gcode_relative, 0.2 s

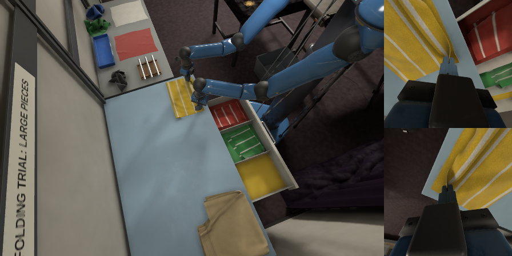R 591 -215 828, -1 0 -100, 66 75 0, 3. L 559 22 829, 0 0 -100, -84 54 1, 2. Base. Camera 691 596 1826, -5 -41 -91, -98 20 -4

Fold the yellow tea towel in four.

T1 G91 G1 X2.8 Y0.1 Z5.4 A0.1 B-0.7 C-0.5 S0.0
T2 G91 G1 X3.5 Y0.9 Z5.4 A-0.6 B-0.7 C0.4 S2.7
